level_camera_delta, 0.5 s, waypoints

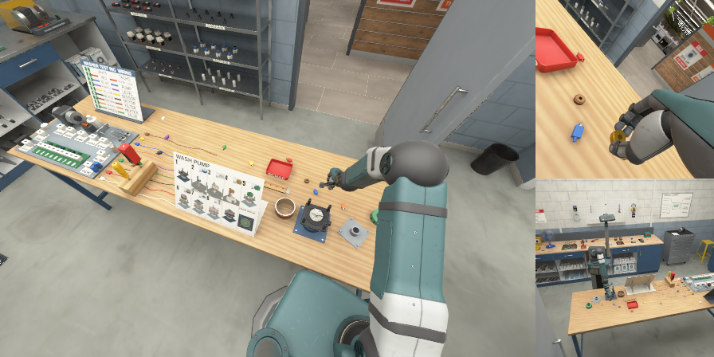R 297 807 509, 0 100 1, 17 -1 99, 16, tips 15 30 124, 23 61 125, 6 62 125. Base. Head 35 56. Camera 915, 0 83 56, 100 0 0

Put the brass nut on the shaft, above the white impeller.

R447438408499492500485t501515496i499495498m500492497 B500500500 E500500
